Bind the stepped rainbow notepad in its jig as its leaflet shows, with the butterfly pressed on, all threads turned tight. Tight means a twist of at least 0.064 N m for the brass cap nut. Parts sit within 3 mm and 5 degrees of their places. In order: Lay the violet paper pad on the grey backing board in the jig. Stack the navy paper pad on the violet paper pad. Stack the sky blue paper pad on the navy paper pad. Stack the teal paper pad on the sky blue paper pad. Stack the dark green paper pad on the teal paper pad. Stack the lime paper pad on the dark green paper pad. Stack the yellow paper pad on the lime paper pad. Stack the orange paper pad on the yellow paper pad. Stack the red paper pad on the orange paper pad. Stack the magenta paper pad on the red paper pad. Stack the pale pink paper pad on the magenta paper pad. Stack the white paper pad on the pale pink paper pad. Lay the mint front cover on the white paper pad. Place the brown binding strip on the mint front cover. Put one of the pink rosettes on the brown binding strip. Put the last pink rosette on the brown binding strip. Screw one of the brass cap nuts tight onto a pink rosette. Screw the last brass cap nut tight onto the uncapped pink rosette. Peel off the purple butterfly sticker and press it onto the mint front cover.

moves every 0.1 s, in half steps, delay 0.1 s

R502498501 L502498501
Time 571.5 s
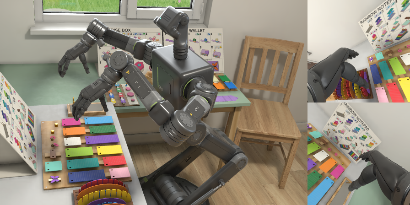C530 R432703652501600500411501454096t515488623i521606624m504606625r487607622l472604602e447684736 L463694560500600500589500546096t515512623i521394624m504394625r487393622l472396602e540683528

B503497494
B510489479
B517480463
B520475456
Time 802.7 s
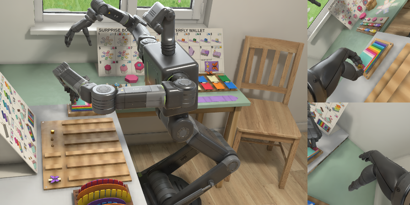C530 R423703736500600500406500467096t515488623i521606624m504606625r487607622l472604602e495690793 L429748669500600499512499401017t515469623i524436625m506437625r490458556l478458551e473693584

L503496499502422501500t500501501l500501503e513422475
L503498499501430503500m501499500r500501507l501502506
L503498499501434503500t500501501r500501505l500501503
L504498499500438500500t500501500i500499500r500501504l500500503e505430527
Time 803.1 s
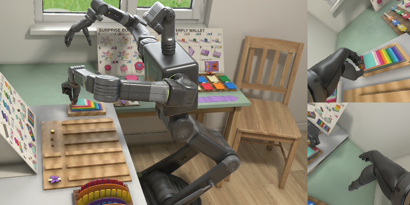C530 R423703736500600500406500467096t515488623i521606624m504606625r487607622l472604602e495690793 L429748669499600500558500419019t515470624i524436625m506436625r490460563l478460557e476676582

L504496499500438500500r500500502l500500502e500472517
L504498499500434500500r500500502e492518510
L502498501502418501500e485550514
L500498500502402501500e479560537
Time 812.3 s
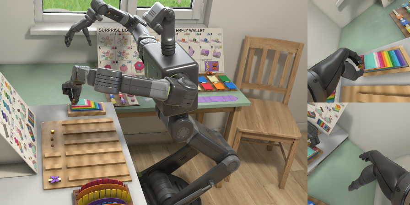C530 R423703736500600500406500467096t515488623i521606624m504606625r487607622l472604602e495690793 L429749669499600500568500426019t515470624i524436626m507436625r490460563l479461556e476670585

L503500499501440498500r500499503e493510513
L502496501502438501500r500500502l500500502e487538506
L502498501502422501500t500501501r500500501l500500502e481556517
L502498501500402500500r500500501e475574542
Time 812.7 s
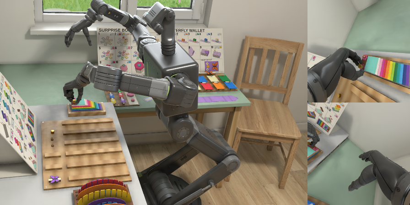C530 R423703735500600500406500467096t515488623i521606624m504606625r487607622l472604602e495691793 L429749669500600500595500470020t515471624i523436626m507435625r490460566l478461558e474676586

L499496502499392502500l500500502e474598563
L501498503500390500500t500497500i500503500m500502500e477614577
L504500501500388500500t500494500i500506500m500505500
L504500499498392499500t500494500i500506500
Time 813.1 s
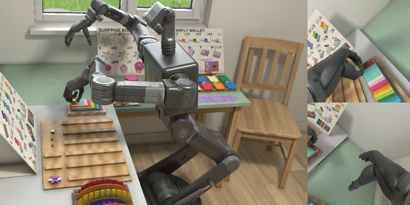C530 R423703736501600500406500467096t515488623i521606624m504606625r487607622l472604602e495691793 L429748670499600501592500538016t515468625i523438626m507437625r490460566l478461560e470695601

L504498499498428499500t500494500i500506500m500505500
L504498499498470499500t500498499i500502499m500501500
Lt501495498i499504498m500502499r500500499l501500499
Lt501492497i499505498m499504498r500500497l501500497
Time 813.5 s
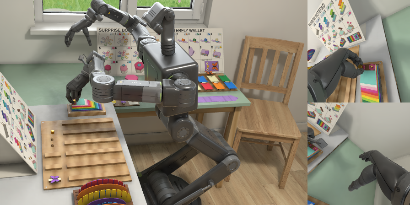C530 R423703735500600500406500467096t515488623i521606624m504606625r487607622l472604602e495691793 L429748670499600500576501565010t515465624i524441626m507440625r490460566l479461559e470697610

hold
Lr500500497
Li499505498r500500497l501500498
L503498499500502500500r500500497l501500498
L503498499500508500500r500500497l500500498
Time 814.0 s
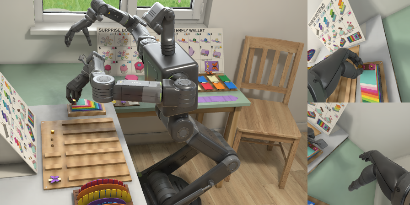C530 R423703736500600500406500467096t515488623i521606624m504606625r487607622l472604602e495691793 L429748670499600500576501565009t515464624i524441626m506440625r490460562l479461556e470697610

L503498499500542500500r500500497l500500498
L503498497500580500500
L504498495500602500500r500499498l500499498
L503500497501608498500e516514406
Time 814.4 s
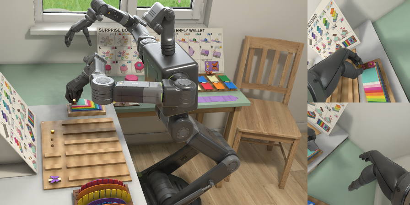C530 R423703736500600500406500467096t515488623i521606624m504606625r487607622l472604602e495691793 L429749670500600500598500522008t516464624i524441625m506441625r491460559l479460553e470696597

L501500496500608500500t500491497i499506498m500504498r499499498l500499498
L501498496502606501500t500490497i498507498r499499498
L501498498502600501500m500505498l500499499
L501498498502594501500r500498499l500499499
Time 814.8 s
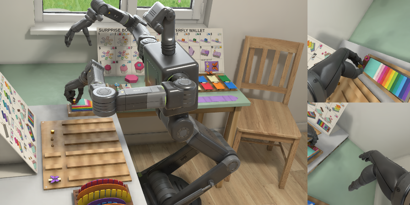C530 R423703736500600500406500467096t515488623i521606624m504606625r487607622l472604602e495690793 L429749669500600499590500456008t516464624i524442625m506441625r490459557l478459552e474699581

L501496498502572501500
L501496498502536501500
hold
Lt500493498i499505498m501502499
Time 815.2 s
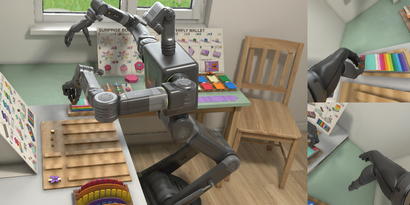C530 R423703736500600500406500467096t515488623i521606624m504606625r487607622l472604602e495690793 L429749669499600500565500424008t516464624i523442625m506441625r490457556l478458551e476699578

hold
L502498501500504500500t500491497i499506498m500503498
L502498501500520500500t500487495i499508497m500506497
L502498501500540500500t500486495
